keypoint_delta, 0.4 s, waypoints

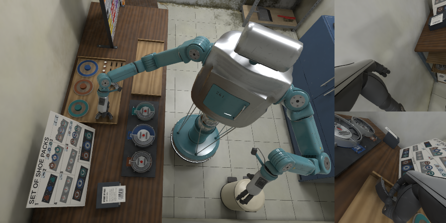R -268 1139 503, 0 100 0, -23 0 -97, 0, tips 17 36 106, 19 53 108, 7 44 64. L 429 906 66, 0 100 0, 52 0 86, 96, tips 15 12 123, 21 -106 124, 4 -106 125. Base. Camera 1176, 8 90 42, 100 -9 0

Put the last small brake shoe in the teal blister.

R559448519500501492500500492t501512494i503488492m500500499 L500500500 B500500500
